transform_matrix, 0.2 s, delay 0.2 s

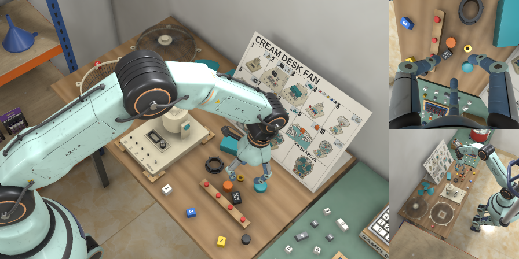R 501 -223 100, -16 4 -99, 95 -25 -16, 61, tips 0 -38 147, 34 19 147, -34 19 147. Base. Camera -18 -579 1168, 39 43 -81, 74 -67 0
matrix: 0.253 0.955 -0.156 0.501 0.968 -0.249 0.039 -0.223 -0.002 -0.161 -0.987 0.100; gripper: 0.061; thumb: 0.000 -0.038 0.147; index: 0.034 0.019 0.147; middle: -0.034 0.019 0.147
base: 0.000 0.000 0.000

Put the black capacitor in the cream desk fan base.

matrix: 0.408 0.839 -0.361 0.477 0.913 -0.374 0.164 -0.230 0.003 -0.396 -0.918 0.082; gripper: 0.048; thumb: 0.000 -0.033 0.146; index: 0.028 0.016 0.146; middle: -0.029 0.017 0.146
